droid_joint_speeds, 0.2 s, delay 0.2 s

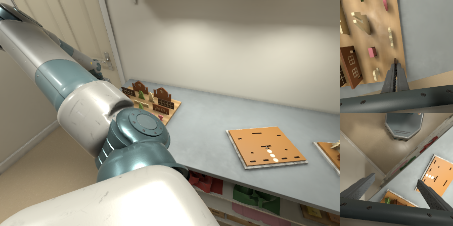R joints 104 17 -84 89 -77 100 -106, 601 -25 300, 0 0 -100, 0 100 0, 128. L joints 57 129 -112 83 -55 48 -111, -45 844 40, 0 1 -100, -74 -67 0, 5. Torso joints 754. Base. Head 69 43. Camera 82 81 604, 26 68 -68, 93 -36 0

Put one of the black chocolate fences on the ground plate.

[0.00, 0.00, 0.00, 0.00, 0.00, 0.00, 0.00, 0.00, -0.27, 0.20, 0.36, 0.26, 0.00, 0.13, 0.08, 1.00, 0.000, 0.000, 0.000, 0.00, 0.00, 0.00]
